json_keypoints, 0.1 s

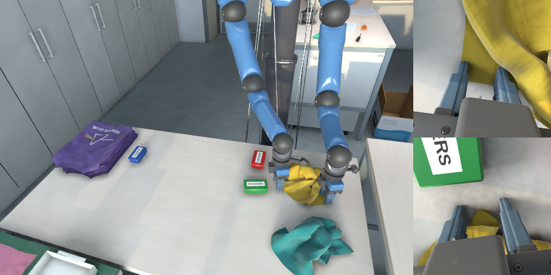R 568 99 812, 0 0 -100, -93 -36 0, 44. L 594 291 814, 0 0 -100, -93 -37 0, 34. Base. Camera 1377 136 1713, -72 -30 -63, -33 94 -8
{"right": {"points": [567.6, 99.3, 932.0, 597.4, 110.8, 812.0, 538.0, 88.0, 812.0]}, "left": {"points": [594.0, 291.1, 933.9, 568.8, 280.6, 814.0, 619.1, 300.5, 813.9]}, "base": [0.0, 0.0, 0.000]}

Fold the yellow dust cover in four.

{"right": {"points": [567.7, 99.2, 928.7, 594.3, 109.6, 808.7, 541.4, 89.3, 808.6]}, "left": {"points": [594.2, 290.1, 930.6, 573.2, 281.3, 810.6, 615.1, 297.9, 810.5]}, "base": [0.0, 0.1, 0.000]}
